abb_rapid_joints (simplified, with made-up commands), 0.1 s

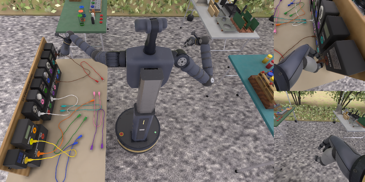R joints -19 51 46 128 74 -80 41, 407 -400 1116, 19 50 -85, 94 -34 0, 13, tips 15 27 124, 16 67 126, 6 43 74, -10 40 66, -22 39 60. L joints 48 24 44 55 -56 -92 150, 445 737 986, 24 68 -69, 92 7 39, 1, tips 15 -35 124, 16 -59 126, 6 -45 63, -10 -43 56, -22 -42 51. Torso joints 783. Base. Camera -717 177 2057, 56 -9 -82, -8 -100 6
T_ROB_R: MoveAbsJ [-19.4,50.7,46.4,128.3,73.8,-79.9,40.9], v10, fine, tool0;
T_ROB_R: g_MoveTo 13.1;
T_ROB_R: Set_thumb [15.1,27.2,123.9];
T_ROB_R: Set_index [15.6,67.4,125.8];
T_ROB_R: Set_middle [6.1,43.2,74.4];
T_ROB_R: Set_ring [-10.1,40.0,66.4];
T_ROB_R: Set_little [-21.7,39.3,60.1];
T_ROB_L: MoveAbsJ [48.0,23.9,43.7,54.7,-55.6,-92.1,149.9], v10, fine, tool0;
T_ROB_L: g_MoveTo 1.3;
T_ROB_L: Set_thumb [15.1,-35.4,123.8];
T_ROB_L: Set_index [15.6,-58.8,126.1];
T_ROB_L: Set_middle [6.3,-44.6,62.8];
T_ROB_L: Set_ring [-10.0,-43.1,55.6];
T_ROB_L: Set_little [-21.9,-42.1,50.9];
Set_torso [782.8];
Set_base [0.0,0.0,0.0];

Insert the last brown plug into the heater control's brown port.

T_ROB_R: MoveAbsJ [-19.3,51.0,46.0,128.6,73.5,-79.8,41.5], v20, fine, tool0;
T_ROB_R: g_MoveTo 13.0;
T_ROB_R: Set_thumb [15.2,27.1,123.9];
T_ROB_R: Set_index [15.6,67.1,125.0];
T_ROB_R: Set_middle [6.0,43.2,74.5];
T_ROB_R: Set_ring [-10.2,40.1,66.2];
T_ROB_R: Set_little [-21.4,39.3,60.1];
T_ROB_L: MoveAbsJ [49.8,25.9,43.5,50.3,-55.7,-90.5,151.0], v200, fine, tool0;
T_ROB_L: g_MoveTo 0.0;
T_ROB_L: Set_thumb [19.3,-58.4,114.2];
T_ROB_L: Set_index [20.8,-32.6,114.3];
T_ROB_L: Set_middle [6.2,-44.7,63.4];
T_ROB_L: Set_ring [-10.2,-43.4,55.5];
T_ROB_L: Set_little [-21.5,-42.0,50.9];
